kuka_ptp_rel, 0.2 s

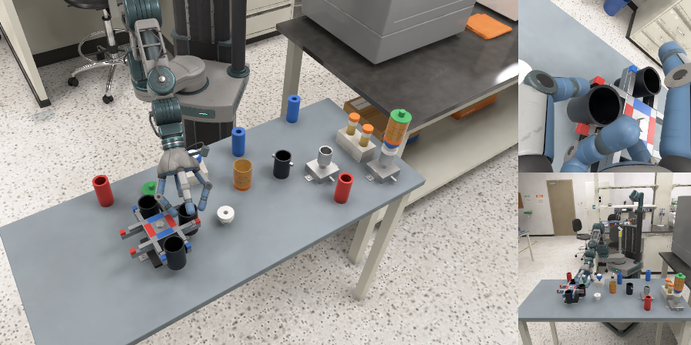R joints 31 -63 20 111 2 0 90, 683 208 114, 66 38 -65, 51 -86 2, 52, tips 0 -38 157, 93 0 158, 0 33 157, 24 0 99. Torso joints 500. Base. Camera 1386 514 1055, -68 -11 -73, -21 98 4

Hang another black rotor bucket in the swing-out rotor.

PTP_REL {A1 -0.14, A2 0.17, A3 -1.37, A4 -0.44, A5 -0.03, A6 1.80, A7 -0.08}
GRIP(61.3)
SET_middle({middle_x 0.0, middle_y 6.1, middle_z -0.1})
